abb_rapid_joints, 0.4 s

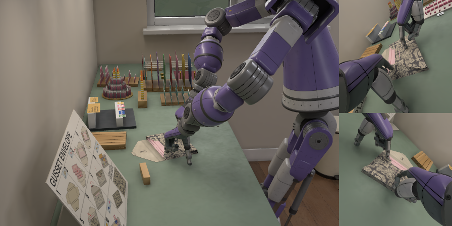R joints 83 16 -124 94 28 -44 81, 374 31 30, -12 -8 -99, 80 58 -14, 0, tips 33 78 94, 29 110 121, 5 40 64, -10 38 59. L joints 50 58 -85 98 31 -22 32, 382 207 18, 0 0 -100, -81 59 0, 72, tips 15 12 123, 15 -106 124, 6 -44 74, -10 -40 66. Torso joints 519. Base. Camera 104 1533 730, 21 -90 -37, -97 -22 -1
T_ROB_R: MoveAbsJ [82.7,15.8,-124.0,93.9,27.9,-43.5,80.7], vmax, fine, tool0;
T_ROB_R: g_MoveTo 0.0;
T_ROB_R: Set_thumb [33.0,78.4,94.2];
T_ROB_R: Set_index [29.1,110.3,121.1];
T_ROB_R: Set_middle [5.2,39.7,64.3];
T_ROB_R: Set_ring [-9.7,38.0,59.0];
T_ROB_L: MoveAbsJ [49.7,58.3,-84.5,98.3,30.5,-22.2,32.3], vmax, fine, tool0;
T_ROB_L: g_MoveTo 71.6;
T_ROB_L: Set_thumb [15.0,11.9,122.8];
T_ROB_L: Set_index [14.8,-105.7,123.6];
T_ROB_L: Set_middle [6.2,-43.6,74.4];
T_ROB_L: Set_ring [-9.9,-40.2,66.0];
Set_torso [519.4];
Set_base [0.0,0.0,0.0];

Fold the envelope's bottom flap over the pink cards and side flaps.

T_ROB_R: MoveAbsJ [82.9,14.9,-124.8,92.8,30.3,-43.3,79.4], vmax, fine, tool0;
T_ROB_R: Set_thumb [33.0,78.4,95.0];
T_ROB_R: Set_index [27.9,99.3,124.2];
T_ROB_R: Set_middle [5.2,39.7,64.2];
T_ROB_R: Set_ring [-9.7,38.0,59.1];
T_ROB_L: MoveAbsJ [50.9,58.0,-85.0,98.7,31.8,-23.8,31.8], vmax, fine, tool0;
T_ROB_L: g_MoveTo 67.2;
T_ROB_L: Set_thumb [15.0,11.6,122.7];
T_ROB_L: Set_index [15.8,-100.7,124.6];
T_ROB_L: Set_middle [6.2,-43.7,74.7];
T_ROB_L: Set_ring [-9.9,-40.2,66.4];
